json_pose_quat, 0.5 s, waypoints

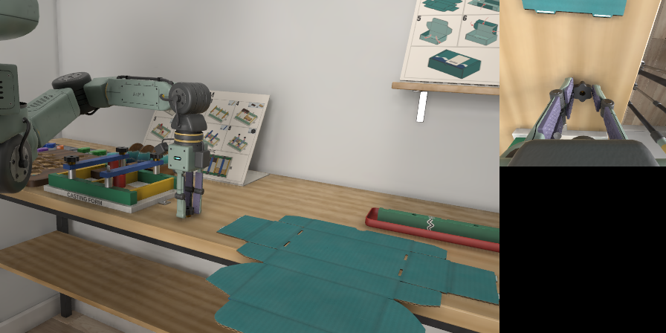R 530 -219 872, 0 0 -100, -100 -4 0, 32. Base. Camera -207 -740 1173, 87 44 -22, 46 -89 6
{"arm": {"position": [0.530, -0.219, 0.872], "rotation": [0.001, -0.722, 0.692, 0.001], "gripper": 0.032}, "base": [0.000, 0.000, 0.000]}

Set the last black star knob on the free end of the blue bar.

{"arm": {"position": [0.530, -0.219, 0.875], "gripper": 0.001}}
